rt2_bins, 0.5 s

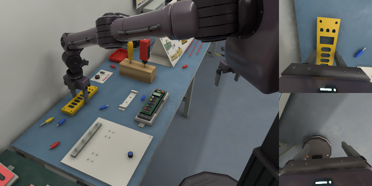R 403 -186 795, 0 0 -100, 0 -100 0, 110. L 515 548 803, 0 0 -100, -71 -71 0, 57. Base. Camera -353 550 1493, 74 -25 -63, -33 -94 -1

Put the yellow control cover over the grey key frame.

0 128 128 128 128 128 128 0 127 127 172 128 128 128 145 128 128 128
